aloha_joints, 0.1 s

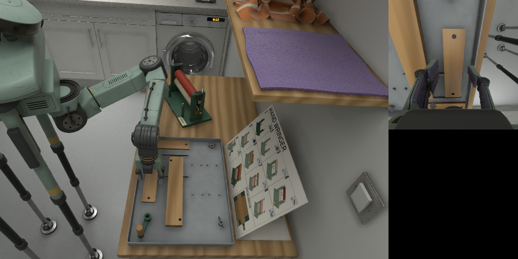R joints -15 104 80 127 -108 -94 -3, 465 -267 63, 1 9 -100, -94 34 2, 62. Torso joints 592. Base. Camera 371 -829 890, 29 64 -71, 93 -35 7
[-0.264, 1.821, 1.403, 2.215, -1.891, -1.636, -0.049, 0.52, 0.592, 0.000, 0.000, 0.000]

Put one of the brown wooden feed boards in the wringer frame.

[-0.269, 1.815, 1.404, 2.220, -1.885, -1.630, -0.048, 0.52, 0.592, 0.000, 0.000, 0.000]
